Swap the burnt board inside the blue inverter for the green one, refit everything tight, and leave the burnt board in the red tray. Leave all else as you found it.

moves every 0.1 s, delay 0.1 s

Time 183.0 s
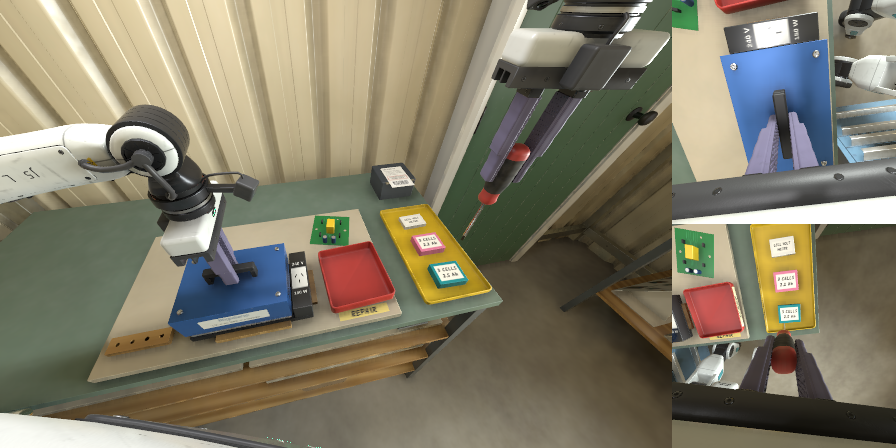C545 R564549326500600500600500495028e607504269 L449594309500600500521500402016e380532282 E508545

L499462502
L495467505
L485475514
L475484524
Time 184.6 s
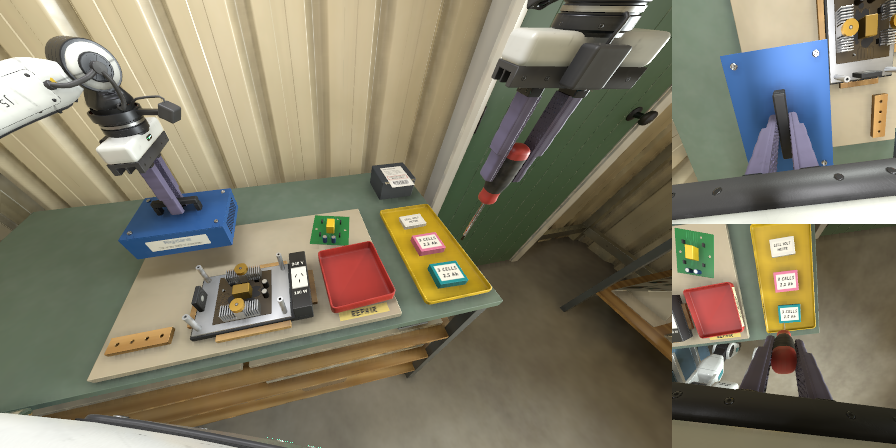C545 R564549326500600500600500495028e607504269 L411584346500600500521500402016e378530280 E508545

L500529499
L501527499
L501518500
L500509500
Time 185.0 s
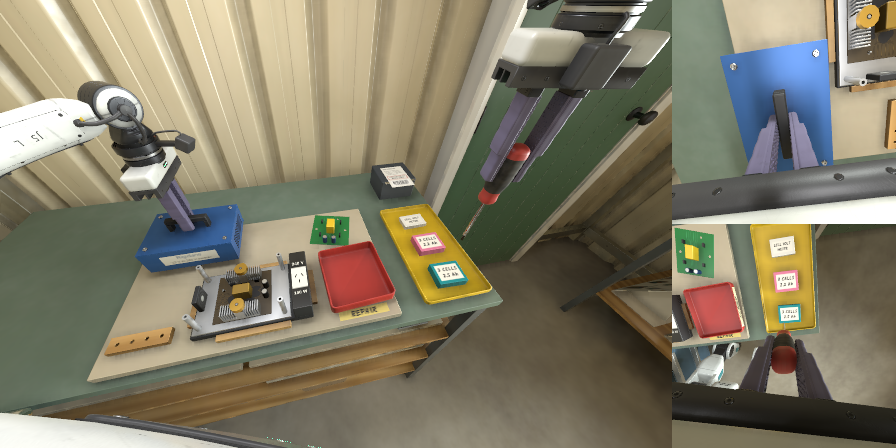C545 R564549326500600500600500495028e607504269 L411597345500600500521500402016e377534279 E508545

L500505500
L500505499500500500531
L500503499
hold
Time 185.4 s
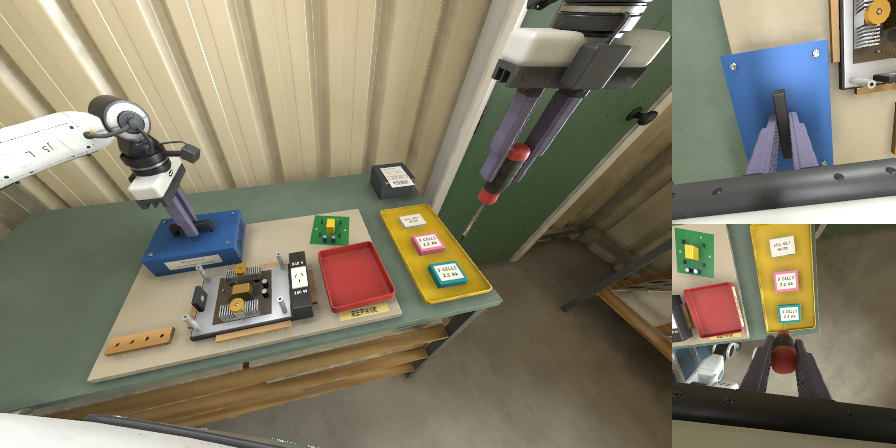C545 R564549326500600500600500495028e607504269 L411601346500600500521500402016e377535279 E508545

hold
L500501500
hold
hold
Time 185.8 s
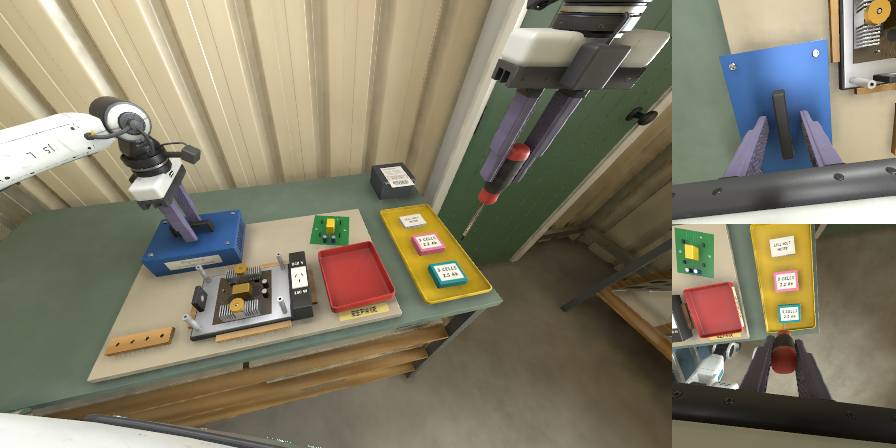C545 R564549326500600500600500495028e607504269 L411601346500600500521500402047e377535279 E508545

hold
L500483500
L502468499500502500500
L507469496500512500500
L512478492500523500500
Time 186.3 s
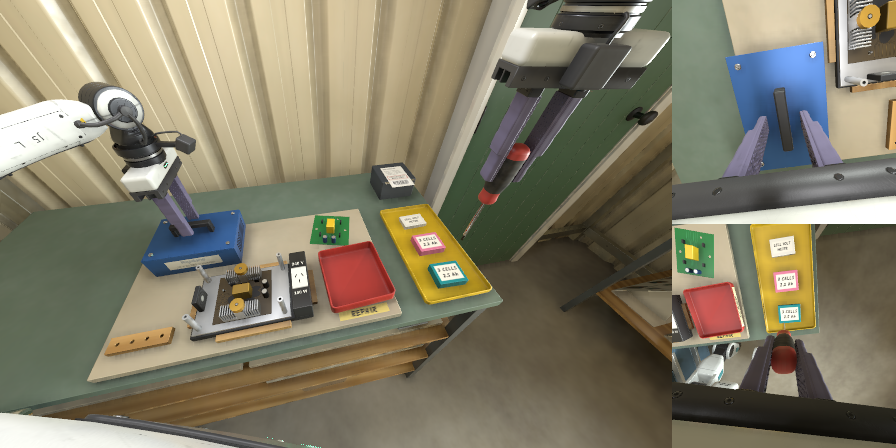C545 R564549326500600500600500495028e607504269 L411594345500600500520500402047e377534279 E508545

L517487487500534500500e499493498
L522494483500543500497
L525498482500548500500
L526500481499551500500
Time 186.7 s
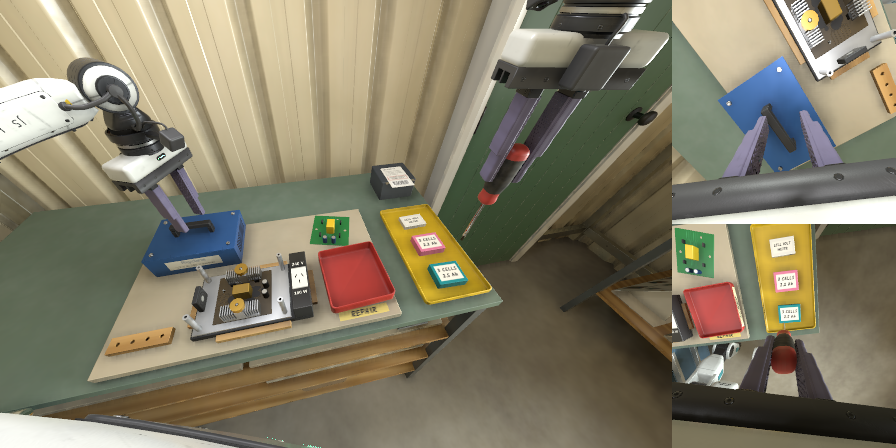C545 R564549326500600500600500495028e607504269 L419588340500600501470500405047e377531279 E508545

L527501481499552500500
L527500481500552500500
L527500480500552500500e503498504
L526500480499551500500e505497506
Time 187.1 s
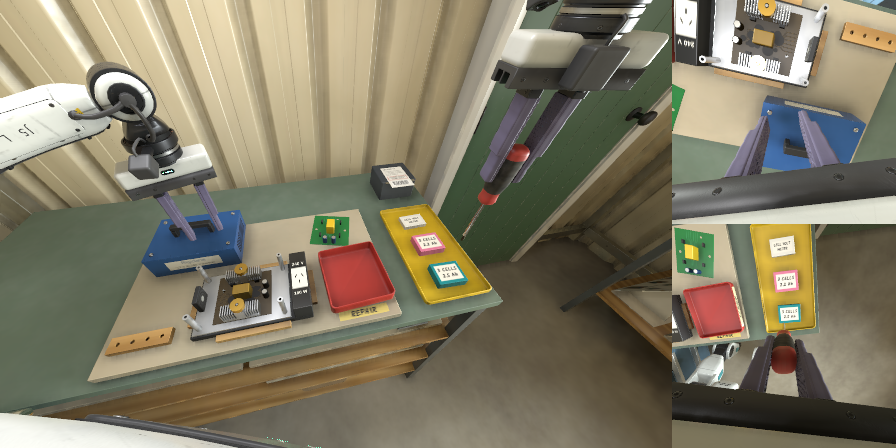C545 R564549326500600500600500495028e607504269 L431588332500600501411500454044e377532280 E508545

L526500481499551500500e507498508
L525501482499549500500e505500507
L522504484499543499500
L518510487500534499500
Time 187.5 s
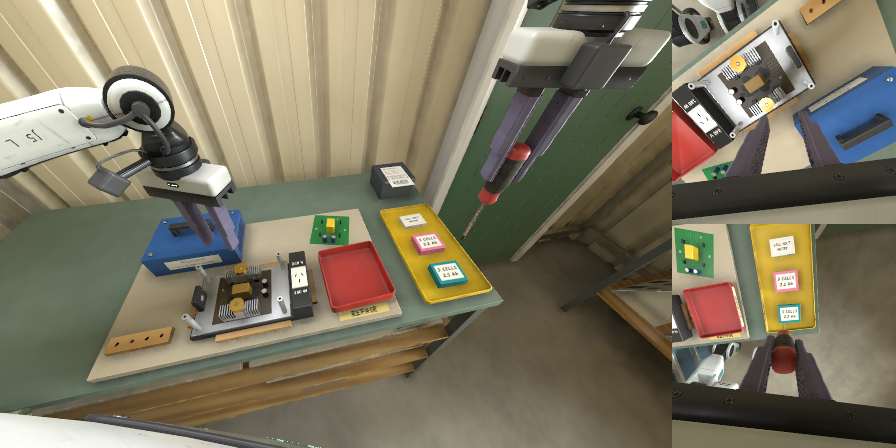C545 R564549326500600500600500495028e607504269 L442588323499600500405499530044e380531283 E508545

L511519492500521500500
L504524497500509500500
L501516499
L500505500500500500500
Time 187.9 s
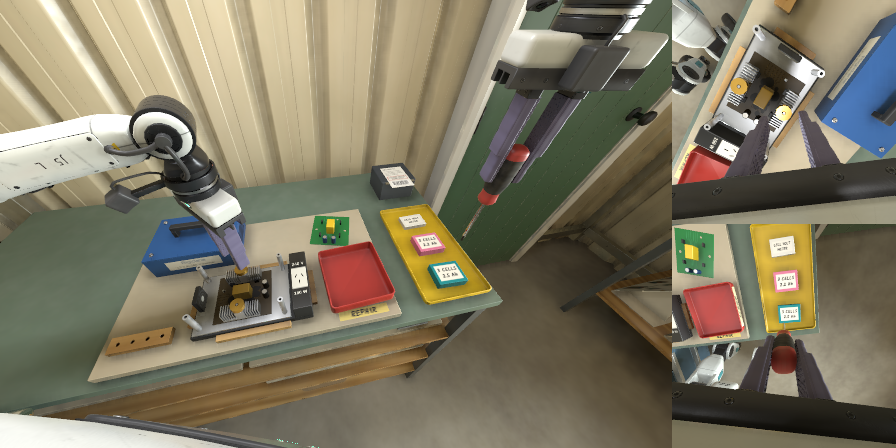C545 R564549326500600500600500495028e607504269 L447597319500600500421500562044e381535284 E508545

L500500500
hold
L500501500
L500509500
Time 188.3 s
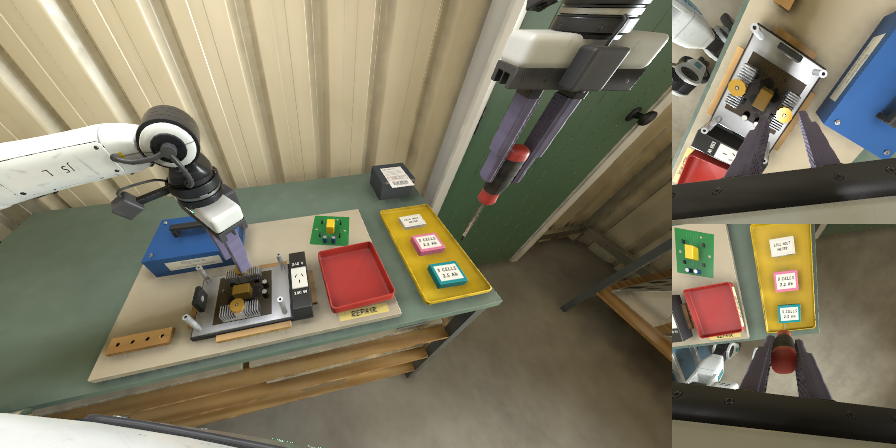C545 R564549326500600500600500495028e607504269 L447597319500600500421500562044e381535284 E508545

L499517500
L499519500
L500516500
L500509500
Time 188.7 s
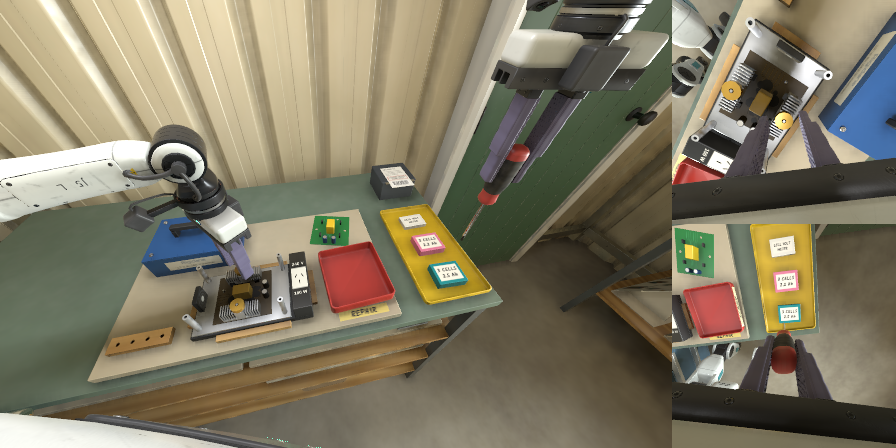C545 R564549326500600500600500495028e607504269 L447604319500600500421500561044e381537284 E508545

L500503500500500499500
hold
L500500500500500500460
L500500500500500500460
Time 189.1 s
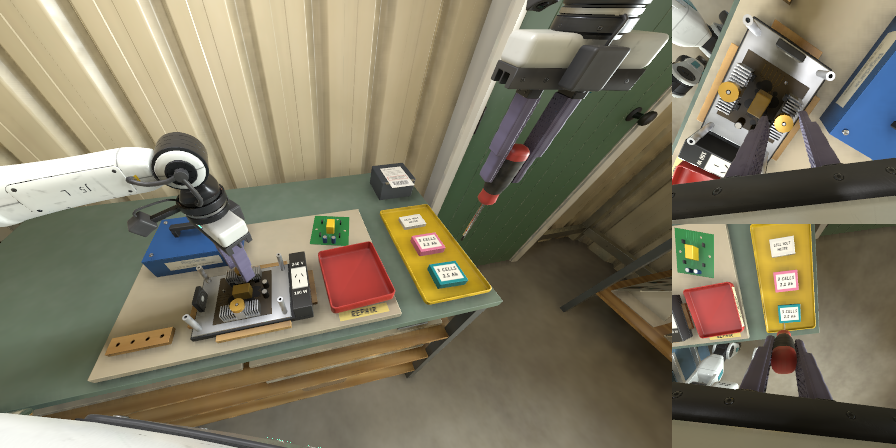C545 R564549326500600500600500495028e607504269 L447605319500600500421500561044e381538284 E508545

L500500500500500500460
L500499500500500500465
hold
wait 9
L500498500500475500500
